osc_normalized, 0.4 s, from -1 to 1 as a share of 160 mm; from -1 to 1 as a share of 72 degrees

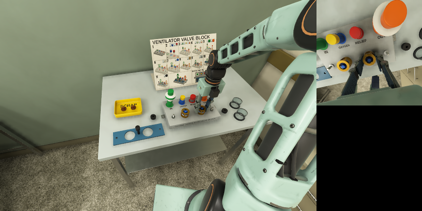R 483 -21 64, 0 0 -100, 35 -94 0, 41. Base. Camera -2 145 610, 65 8 -75, 13 -99 0

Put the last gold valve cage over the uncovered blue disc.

[0.003, 0.001, -0.005, 0.000, 0.000, 0.000, 0.22, 0.000, 0.000, 0.000]
